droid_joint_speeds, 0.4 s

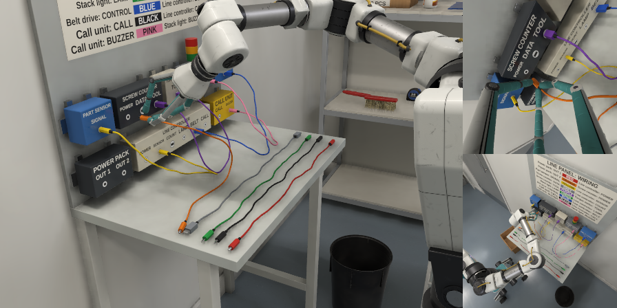R joints 114 27 -95 98 -122 72 72, 734 8 208, 76 7 -65, -65 -6 -76, 13, tips 0 -24 200, 7 1 197, -7 1 197. Torso joints 246. Base. Camera -56 759 584, 54 -73 -41, -81 -58 -4

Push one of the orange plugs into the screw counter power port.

[-0.02, -0.02, 0.00, -0.06, -0.02, -0.02, -0.04, 0.94, 0.000, 0.000, 0.000, 0.000, 0.000, 0.000, 0.000, 0.000, 0.000, 0.000, 0.000, 0.000, 0.000]
